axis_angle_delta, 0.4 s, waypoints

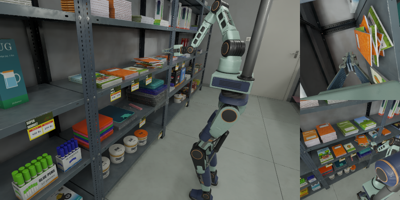R 638 -274 1108, 98 -11 -14, -14 1 -99, 0. Base. Camera -66 1200 1263, 45 -81 -38, -86 -51 5

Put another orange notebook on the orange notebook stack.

position: 11.1 0.0 -4.5; rotation: 0.15 0.51 -0.85 20.9; gripper: 0.1
base: 0.0 0.0 0.0
